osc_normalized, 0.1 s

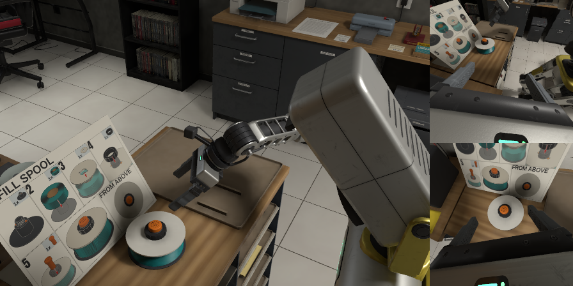R 502 -155 1009, 64 27 -72, 37 -93 -1, 109. L 346 276 1072, 17 -88 -44, -98 -10 -18, 110. Base. Camera 143 504 1675, 30 -76 -58, -92 -38 2

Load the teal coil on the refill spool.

[-0.001, -0.001, 0.002, 0.000, 0.000, 0.000, -0.97, 0.000, 0.000, 0.000, 0.000, 0.000, 0.000, -1.00, 0.000, 0.000, 0.000]
